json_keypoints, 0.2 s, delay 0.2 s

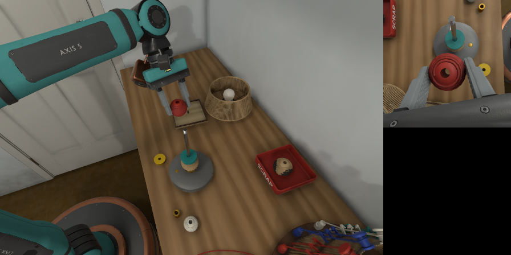R 499 236 1048, 18 -42 -89, -92 -39 0, 49. Camera 518 -183 1441, 2 65 -76, 99 -12 -7
{"arm": {"points": [477.4, 287.4, 1154.3, 530.8, 249.8, 1048.0, 467.7, 223.1, 1047.8]}}

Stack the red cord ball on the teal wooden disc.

{"arm": {"points": [485.5, 220.6, 1190.6, 536.9, 181.4, 1084.6, 478.2, 156.6, 1084.5]}}
